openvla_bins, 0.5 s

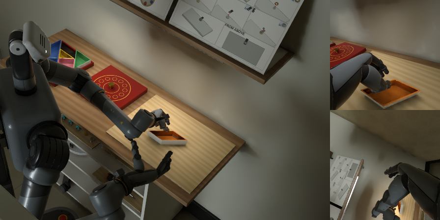R -43 127 1293, 13 -77 62, 91 35 24, 96, tips 17 -13 122, 29 106 123, 6 107 125, -18 107 121. L 6 73 1838, 46 59 66, 10 71 -70, 19, tips 17 -29 123, 25 -65 125, 6 -65 124, -13 -40 66. Base. Camera 1399, 12 -71 -69

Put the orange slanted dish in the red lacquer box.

128 128 128 128 128 128 255 128 128 128 128 128 128 128 128 128 128 128 128 128 128 128 124 126 130 52 128 128 128 128 128 128 128 128 128 128 128 128 128 128 128
